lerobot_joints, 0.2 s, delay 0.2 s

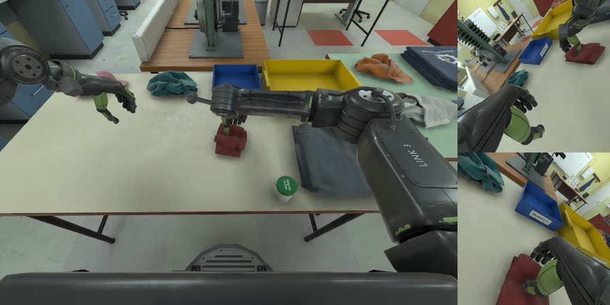R joints 84 11 -96 85 48 -84 96, 558 -3 36, -1 1 -100, 96 -29 -1, 46, tips 15 16 125, 21 77 125, 4 77 126, -12 78 122, -27 80 109. L joints 75 71 -65 104 88 -65 -1, 496 314 153, 0 0 -100, -85 53 0, 40, tips 15 -20 124, 21 -74 125, 4 -74 125, -13 -75 122, -27 -77 109. Torso joints 335. Base. Head 0 54. Camera 96 2 514, 59 0 -81, 0 -100 0
{"right_j1.pos": 83.8, "right_j2.pos": 11.4, "right_j3.pos": -96.5, "right_j4.pos": 84.5, "right_j5.pos": 47.7, "right_j6.pos": -83.7, "right_j7.pos": 95.9, "right_grip.pos": 48, "right_thumb_x.pos": 14.8, "right_thumb_y.pos": 16.4, "right_thumb_z.pos": 124.6, "right_index_x.pos": 21.1, "right_index_y.pos": 77.3, "right_index_z.pos": 125.4, "right_middle_x.pos": 4.3, "right_middle_y.pos": 77.3, "right_middle_z.pos": 125.5, "right_ring_x.pos": -12.4, "right_ring_y.pos": 78.1, "right_ring_z.pos": 121.5, "right_little_x.pos": -27.3, "right_little_y.pos": 79.9, "right_little_z.pos": 109.0, "left_j1.pos": 75.3, "left_j2.pos": 70.8, "left_j3.pos": -64.9, "left_j4.pos": 103.7, "left_j5.pos": 88.0, "left_j6.pos": -65.2, "left_j7.pos": -0.6, "left_grip.pos": 41, "left_thumb_x.pos": 14.7, "left_thumb_y.pos": -19.8, "left_thumb_z.pos": 124.2, "left_index_x.pos": 21.1, "left_index_y.pos": -74.3, "left_index_z.pos": 124.9, "left_middle_x.pos": 4.0, "left_middle_y.pos": -74.4, "left_middle_z.pos": 125.3, "left_ring_x.pos": -12.5, "left_ring_y.pos": -74.7, "left_ring_z.pos": 122.1, "left_little_x.pos": -27.4, "left_little_y.pos": -76.5, "left_little_z.pos": 109.1, "t1.pos": 334.8, "forward.pos": 0.0, "left.pos": 0.0, "turn_left.pos": 0.0, "pan.pos": 0.1, "tilt.pos": 54.1}

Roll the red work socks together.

{"right_j1.pos": 83.0, "right_j2.pos": 11.1, "right_j3.pos": -97.3, "right_j4.pos": 83.9, "right_j5.pos": 46.9, "right_j6.pos": -82.8, "right_j7.pos": 96.5, "right_grip.pos": 47, "right_thumb_x.pos": 14.9, "right_thumb_y.pos": 16.5, "right_thumb_z.pos": 124.9, "right_index_x.pos": 21.3, "right_index_y.pos": 77.7, "right_index_z.pos": 125.1, "right_middle_x.pos": 4.3, "right_middle_y.pos": 77.2, "right_middle_z.pos": 125.6, "right_ring_x.pos": -12.5, "right_ring_y.pos": 77.9, "right_ring_z.pos": 121.5, "right_little_x.pos": -27.3, "right_little_y.pos": 80.3, "right_little_z.pos": 109.1, "left_j1.pos": 75.2, "left_j2.pos": 70.9, "left_j3.pos": -65.0, "left_j4.pos": 103.7, "left_j5.pos": 87.9, "left_j6.pos": -65.0, "left_j7.pos": -0.6, "left_grip.pos": 42, "left_thumb_x.pos": 14.8, "left_thumb_y.pos": -19.5, "left_thumb_z.pos": 124.2, "left_index_x.pos": 21.1, "left_index_y.pos": -74.4, "left_index_z.pos": 124.9, "left_middle_x.pos": 4.1, "left_middle_y.pos": -74.5, "left_middle_z.pos": 125.3, "left_ring_x.pos": -12.5, "left_ring_y.pos": -74.8, "left_ring_z.pos": 122.1, "left_little_x.pos": -27.3, "left_little_y.pos": -77.0, "left_little_z.pos": 109.1, "t1.pos": 335.9, "forward.pos": 0.0, "left.pos": 0.0, "turn_left.pos": 0.0, "pan.pos": 0.1, "tilt.pos": 54.1}
